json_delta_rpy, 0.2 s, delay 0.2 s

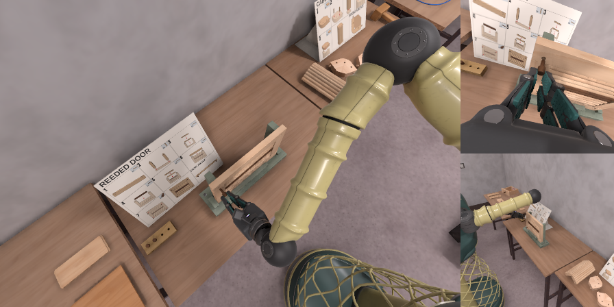R 738 -128 232, 75 -31 -59, -38 -92 0, 12. Base. Camera 660 -18 952, 19 -34 -92, -90 -44 -3

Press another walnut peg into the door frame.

{"arm": {"position": {"x": 2.4, "y": -0.7, "z": -0.2}, "grip": 0.00}}
